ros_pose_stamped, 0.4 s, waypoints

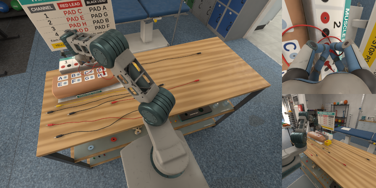R 749 266 951, 53 0 -85, 59 -71 37, 6, tips 0 -10 154, 16 0 156, 0 16 156, -10 0 154. Base. Head -18 56. Camera 8 141 1526, 53 -17 -83, -31 -95 0
pose: {position: {x: 0.7487, y: 0.2655, z: 0.9510}, orientation: {x: 0.890, y: 0.364, z: 0.253, w: 0.106}}
gripper: {position: 0.0065}
thumb: {thumb_x: 0.0000, thumb_y: -0.0096, thumb_z: 0.1544}
index: {index_x: 0.0159, index_y: 0.0000, index_z: 0.1564}
middle: {middle_x: 0.0000, middle_y: 0.0159, middle_z: 0.1562}
ring: {ring_x: -0.0096, ring_y: 0.0000, ring_z: 0.1540}
base: {forward: 0.0000, left: 0.0000, turn_left: 0.000}
head: {pan: -0.316, tilt: 0.975}

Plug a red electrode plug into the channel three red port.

pose: {position: {x: 0.7486, y: 0.2657, z: 0.9500}, orientation: {x: 0.890, y: 0.364, z: 0.253, w: 0.106}}
gripper: {position: 0.0000}
thumb: {thumb_x: 0.0000, thumb_y: -0.0002, thumb_z: 0.1495}
index: {index_x: -0.0049, index_y: 0.0000, index_z: 0.1445}
middle: {middle_x: 0.0000, middle_y: -0.0049, middle_z: 0.1443}
ring: {ring_x: 0.0058, ring_y: 0.0000, ring_z: 0.1451}
head: {pan: -0.314, tilt: 0.974}
